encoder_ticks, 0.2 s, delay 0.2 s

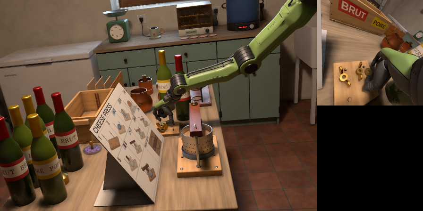R joints 23 35 52 -59 60, 512 -568 781, 0 0 -100, 35 -94 0, 22, tips 17 21 107, 17 72 108, 6 43 74, -10 40 66. Torso joints 746. Base. Camera 1001 701 1408, -32 -87 -37, -91 39 -12
2314,2442,2640,1376,2733,22,17,21,107,17,72,108,6,43,74,-10,40,66,746,0,0,2048

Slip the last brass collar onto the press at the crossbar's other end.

2322,2434,2596,1423,2711,22,17,21,107,17,72,108,6,43,75,-10,40,66,746,0,0,2048
